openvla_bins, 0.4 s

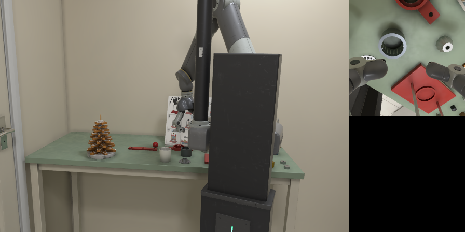R 72 72 1509, 6 97 24, 80 -19 57, 48, tips 0 -37 158, 30 124 157, 0 35 160, -30 124 157. Base. Camera 491, 2 -98 -19

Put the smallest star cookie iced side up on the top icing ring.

197 152 144 127 185 139 80 128 128 128 128 128 128 128 128 128 128 128 128 128 128 128
